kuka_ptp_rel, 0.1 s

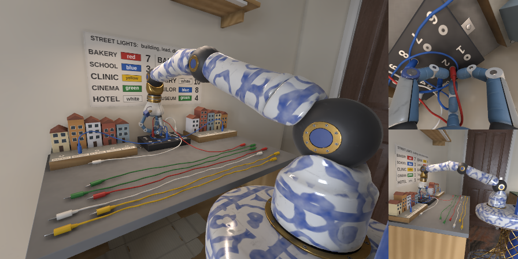R joints -4 63 -1 39 1 71 -15, 731 44 50, 13 0 -99, 94 32 12, 17, tips 0 -18 132, 14 8 131, -14 8 132. Torso joints 492. Base. Camera -45 341 279, 80 -55 -25, -56 -83 4

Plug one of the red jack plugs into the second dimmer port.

PTP_REL {A1 0.02, A2 -0.06, A3 0.01, A4 -0.53, A5 -0.01, A6 0.59, A7 -0.01}
GRIP(30.4)
SET_middle({middle_x 1.8, middle_y -1.2, middle_z 0.1})
